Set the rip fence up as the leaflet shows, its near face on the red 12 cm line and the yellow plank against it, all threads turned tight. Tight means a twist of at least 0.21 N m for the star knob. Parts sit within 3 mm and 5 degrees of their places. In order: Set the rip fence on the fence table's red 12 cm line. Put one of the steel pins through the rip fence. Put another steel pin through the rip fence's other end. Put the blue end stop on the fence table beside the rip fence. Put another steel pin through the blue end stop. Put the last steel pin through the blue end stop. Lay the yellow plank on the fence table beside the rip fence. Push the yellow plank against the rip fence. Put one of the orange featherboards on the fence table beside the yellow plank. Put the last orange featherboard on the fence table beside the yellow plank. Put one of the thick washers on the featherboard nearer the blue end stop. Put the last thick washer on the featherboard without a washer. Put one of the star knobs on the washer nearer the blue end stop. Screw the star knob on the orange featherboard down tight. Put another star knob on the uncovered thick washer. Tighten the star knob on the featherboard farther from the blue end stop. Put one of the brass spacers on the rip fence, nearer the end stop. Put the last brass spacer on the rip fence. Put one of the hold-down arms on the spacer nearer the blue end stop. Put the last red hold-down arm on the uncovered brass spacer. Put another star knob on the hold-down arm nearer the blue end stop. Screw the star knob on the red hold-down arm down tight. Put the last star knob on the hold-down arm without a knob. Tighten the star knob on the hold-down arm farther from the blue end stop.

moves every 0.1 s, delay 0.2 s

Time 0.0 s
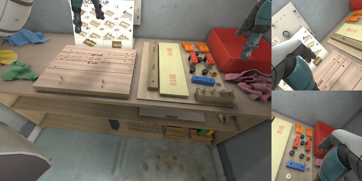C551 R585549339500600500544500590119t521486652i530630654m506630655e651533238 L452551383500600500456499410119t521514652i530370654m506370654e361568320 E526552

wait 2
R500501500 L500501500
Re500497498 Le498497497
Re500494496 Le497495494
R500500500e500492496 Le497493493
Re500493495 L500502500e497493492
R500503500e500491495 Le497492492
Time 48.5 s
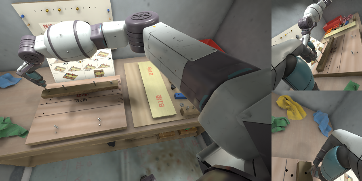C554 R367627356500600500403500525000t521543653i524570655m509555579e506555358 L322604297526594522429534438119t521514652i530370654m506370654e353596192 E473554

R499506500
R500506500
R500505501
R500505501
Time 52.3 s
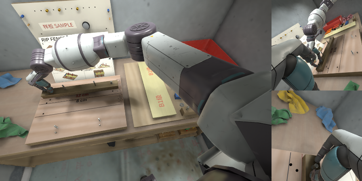C554 R367642356499600500403499525012t521535653i523581654m509554583e506563356 L322603297526594522429534438119t521514652i530370654m506370654e352596192 E473554

Ri500497500
R500499500t500498500i500500499m500500503
R500488500t500495500i499505499m500500503
R502475502500501500500t500492500i499508500
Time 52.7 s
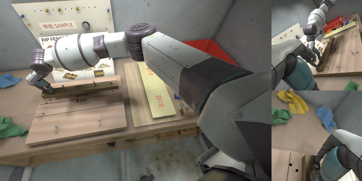C554 R367641356499600500403499525013t521535653i523582655m509554590e506563356 L322603297526594522429534438119t521514652i530370654m506370654e352596192 E473554

R512467509500503500500t500493500i499507500e515480509
R526468517500505500500e527479514
R541472526500507500500e541482517
R553479529499509500500e551486517
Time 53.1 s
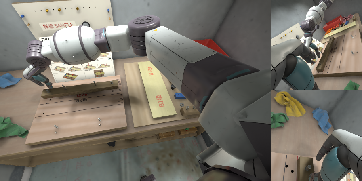C554 R371631358499600500404499528025t521527653i522589655m509554593e509559358 L322604297526594523429534438119t521514652i530370654m506370654e353596192 E473554

R559482530499511500500e557488515
R561485527499512499500e558489512
R563490523499512499500e558492508
R564492521500511499500e559493505
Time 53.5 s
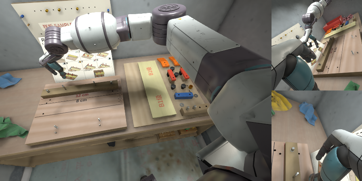C554 R393622370498600500409498542026t521526653i522590654m509554593e529552365 L322603297526594523429534438119t521514652i530370654m506370654e352596192 E473554

R565493519500511499500e559493501
R566495516499512499500e559495498
R566495514499512499500e559495495
R567498511499512499500e559496492
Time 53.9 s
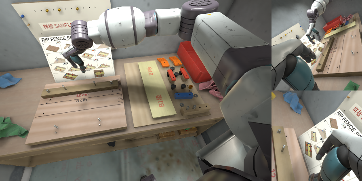C554 R417619378499600500416499555026t521526653i522590654m509554593e555549367 L322604297526594523429534438119t521514652i530370654m506370654e353596192 E473554

R568498508500512499500e559496488
R568498506500512499500e559496484
R568500503500512499500e558497481
R568502501499512499500e557498478
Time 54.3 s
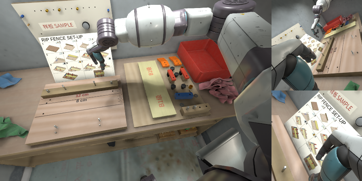C554 R450617383499600501429499571026t521526653i522590654m509554593e582548363 L322604297526594523429534438119t521514652i530370654m506370654e353596192 E473554

R569503499499512499500e558498474
R568502497499512499500e556496471
R568504494499511499500e555496467
R567505492500511499500e553497464
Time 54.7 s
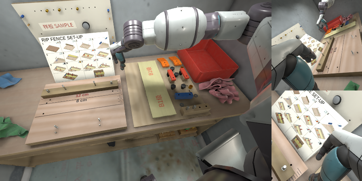C554 R479617384498600500443499582026t521526653i522590654m509554593e607547354 L322604297526594523429534438119t521514652i530370654m506370654e353596192 E473554

R567505490500511499500e551496460
R567506487499511499500e549496456
R566507485499511499500e547494453
R566510483499511499500e544493450
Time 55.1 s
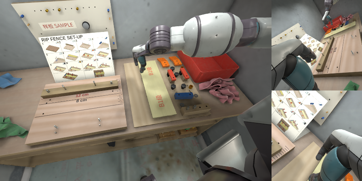C554 R508618380499600501457499590026t521526653i522590654m509554593e631545338 L322603297526594523429534438119t521514652i530370654m506370654e353596192 E473554

R564510482500511499500
R563509481500511499500
R563512478499510499500
R562514476499510499500
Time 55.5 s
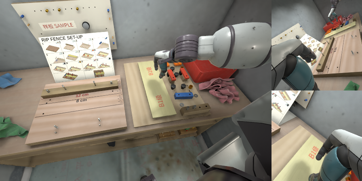C554 R536622372499600501473499596026t521526653i522590654m509554593e650542316 L322603297526594523429534438119t521514652i530370654m506370654e352596192 E473554

R560517474500510500500e526487440
R557520473500509500500e521488442
R551524475500508500500e515488451
R543528477499507499500e509489465
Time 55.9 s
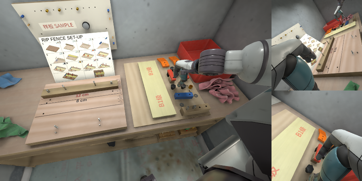C554 R562629362499600500487499599026t521526653i522590654m509554593e664537290 L321604297526594523429534438119t521514652i530370654m506370654e352596192 E473554

R528527485499504499500e504495482
R514522492e501500495
R505513498500501500500
hold
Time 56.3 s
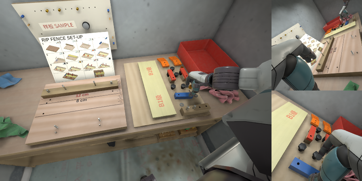C553 R578640354499600500495500600026t521526653i522590654m509554593e668532274 L322603297526594523429534438119t521514652i530370654m506370654e352596192 E473554

hold
hold
hold
R500500500
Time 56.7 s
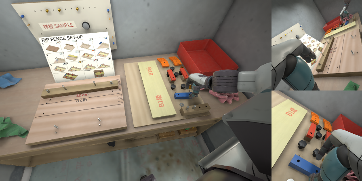C554 R579642353499600500496500600026t521526653i522590654m509554593e668533274 L321604297526594522429534438119t521514652i530370654m506370654e352596192 E473554

R497506502
R492517505
R491524506499500499500
R494526505
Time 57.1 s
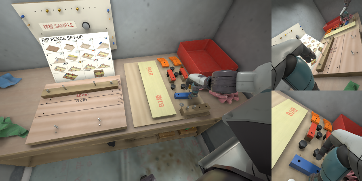C553 R578644354499600500496500600026t521526653i522590654m509554593e668533276 L321604297526594522429534438119t521514652i530370654m506370654e352596192 E473554

R497520502
hold
R500501499
hold
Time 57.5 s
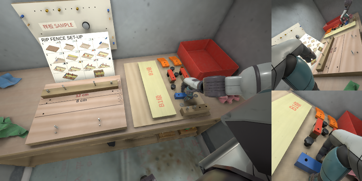C554 R576653355500600499496501600026t521526653i522590654m509554593e665537285 L322604297526594522429534438119t521514652i530370654m506370654e353596192 E473554

Rt500505500i500498500
Rt501509500i501494500
Rt500511500i501491501
Rt500505500i501490501
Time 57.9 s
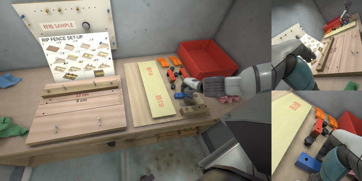C554 R576653355500600499496501600023t521529653i522589654m509554593e665537286 L321604297526594522429534438119t521514652i530370654m506370654e352596192 E473554

Rt500504500i501496500
Rt500503499i500496499
Rt501511497i501490497m500500497
Rt502517495i503483495m500499496
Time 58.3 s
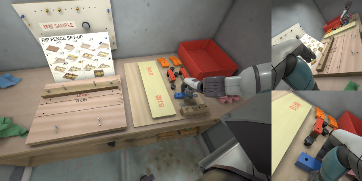C554 R576653355500600499496501600013t521534654i523582656m509554593e665537286 L321604297526594522429534438119t521514652i530370654m506370654e352596192 E473554

Rt502518494i503482494m500500496
Rt502519495i503480494m500500496
Rm500500496
Rm500500496
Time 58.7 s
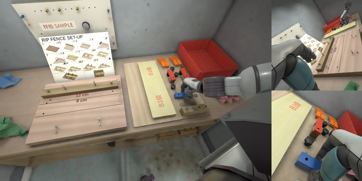C554 R576653355500600499496501600011t522536653i524581655m509554589e665537286 L321604297526594522429534438119t521514652i530370654m506370654e352596192 E473554

Rm500500496
R500494500
R500482500m500500496
R495471499500499500500
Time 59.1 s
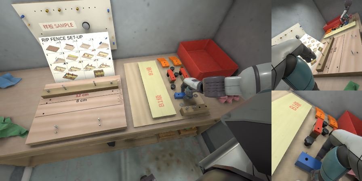C554 R576653355500600499496501600011t522536653i523581655m509554583e665537286 L321604297526594522429534438119t521514652i530370654m506370654e352596192 E473554

R487465498500497500500e504497487
R471465496500493500500m500502498e500503499
R452469495500489500500
R446478497500488500500
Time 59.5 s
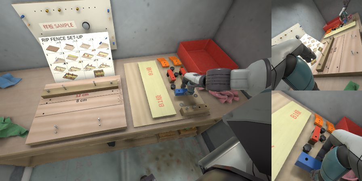C553 R572640355500600499493501600011t521536653i523581655m509554580e667535281 L321604297526594522429534438119t521514652i530370654m506370654e352596192 E473554

R465489500500492500500
R488498500
R500500499
hold
